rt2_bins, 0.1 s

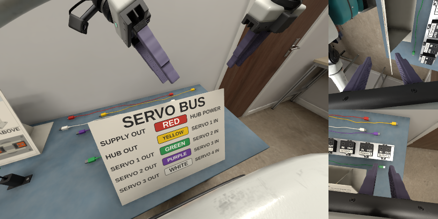R 437 -411 1165, 29 0 -96, 0 -100 0, 28. L 387 -125 1187, -44 -48 -76, 87 0 -50, 61. Base. Head -20 46. Camera 146 -28 1333, 66 -24 -72, -34 -94 0

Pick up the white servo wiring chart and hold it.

0 128 128 128 128 128 128 199 128 128 128 128 128 128 134 128 128 128 128 128
